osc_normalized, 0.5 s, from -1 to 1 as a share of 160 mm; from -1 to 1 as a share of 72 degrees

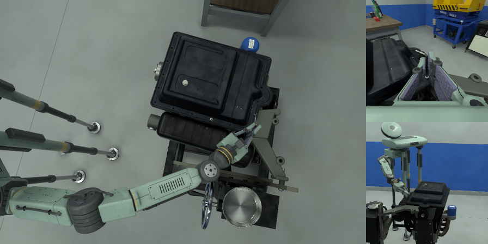R 514 830 1016, -10 94 -31, 99 10 -1, 4. Camera 476 552 1885, -14 9 -99, 56 83 0

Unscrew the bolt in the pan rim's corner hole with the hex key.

[-0.003, 0.004, 0.047, 0.003, 0.001, 0.009, 1.00]
